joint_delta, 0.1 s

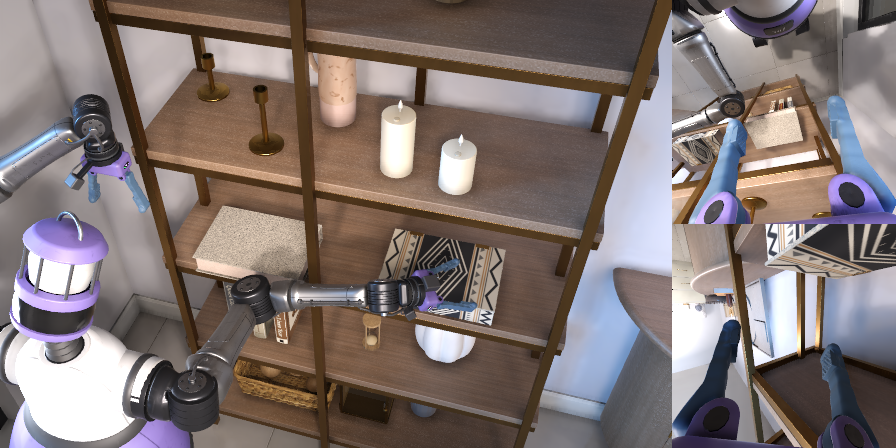R joints 77 -4 74 96 -27 -47 -33, 522 -726 1062, 58 -77 -25, 81 52 29, 100. L joints 164 -5 -118 52 -13 115 -124, 308 -17 1353, 0 0 -100, 0 100 0, 100. Torso joints 158. Camera -595 -778 2354, 67 22 -71, 29 -96 -2

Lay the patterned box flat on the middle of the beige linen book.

R426522432477561470372500 L500500500502500499500500
